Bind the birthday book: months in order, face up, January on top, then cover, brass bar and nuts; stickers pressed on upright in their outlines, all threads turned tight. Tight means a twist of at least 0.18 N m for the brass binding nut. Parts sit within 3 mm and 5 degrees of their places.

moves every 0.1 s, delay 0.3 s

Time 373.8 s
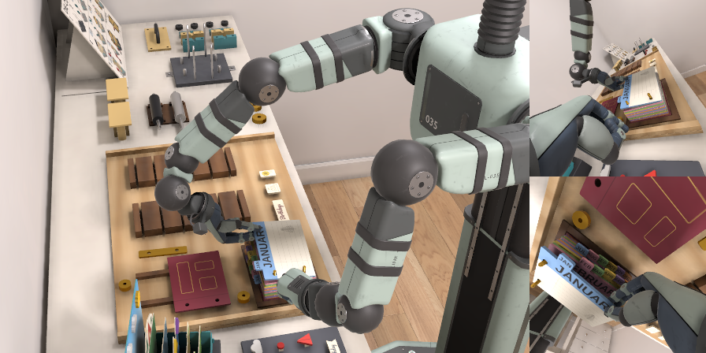C537 R499752532599512510486597520002t512531605i519545606m505546605r492537547e503673551 L519748481504592538569525432000t518463568i514459605m505464563r492466556e553652451

Rt501495500i500507500m500506500r500499502
Rt501496500m500505500r500498505
Rt501498500i501504500r500498505
Rr500498506
Rr500499504
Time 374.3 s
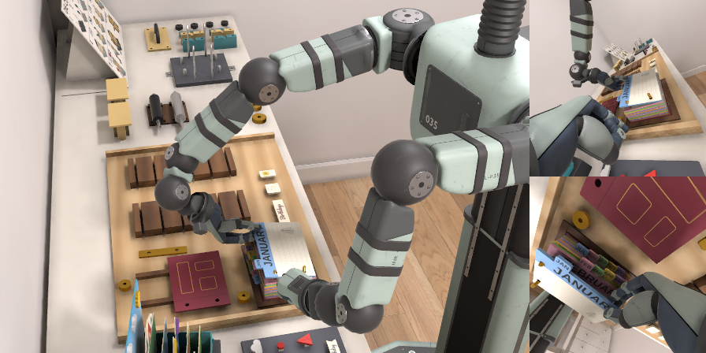C537 R499752532599512510486597520010t512527605i519549606m505551605r492536548e503673551 L519748481504592538569525432000t518463568i514459605m505464563r492466556e553652451

R502499502500500501500
R498499507499500507500m501501500
R493498514498500513500i500501499m501502500r500500501
R489496517497502515500t500496499i500505499m500506500
R487495517496505515500t500496500i500505500
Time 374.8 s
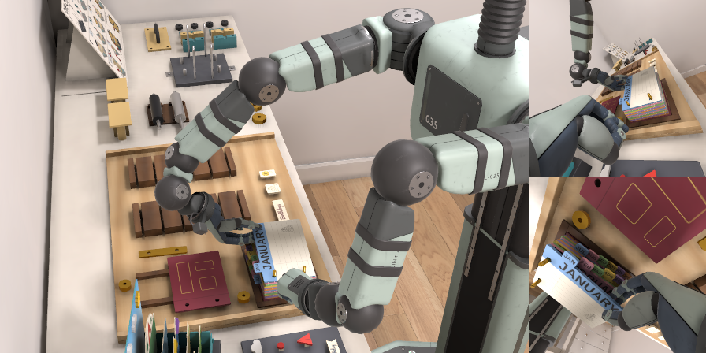C537 R499752533599514510484597519013t512526605i520552606m505552605r492534555e503671550 L519748481504592538569525432000t518463568i514459605m505464563r492466556e553652451

R486494513497510511500m500503500
R487494508498515505500t500498500
R487495506498518502500m500499500
R487495504498518502500
R488495503498518502500
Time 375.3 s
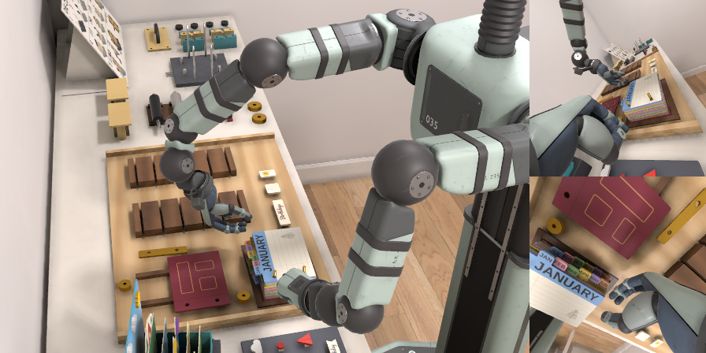C537 R491750540593537497464592518022t512523605i520557605m505558605r492534556e503659549 L520748481504592538569525432000t518463568i514459605m505464563r492466556e553652451

R490495503499518502500
R490496502499518502500
R490498502498518502500 L500499500499500501500
R490499502498518502500 L489500504498501503500
R490500502499518502500 L477500508496501506500
